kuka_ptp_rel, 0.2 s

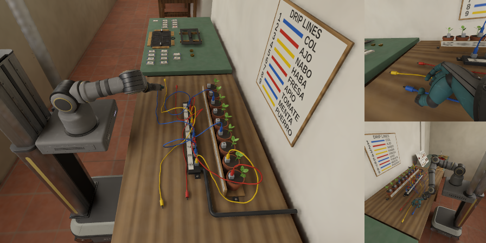R joints 3 76 58 117 20 -55 -4, 373 407 858, 1 74 -67, 99 -8 -7, 12, tips 14 22 90, 14 57 91, 5 36 63. Torso joints 594. Base. Camera 477 -675 1613, 4 71 -70, 100 -5 0

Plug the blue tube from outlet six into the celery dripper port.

PTP_REL {A1 -0.72, A2 0.78, A3 -0.79, A4 -1.00, A5 -0.69, A6 0.34, A7 0.37}
GRIP(12.9)
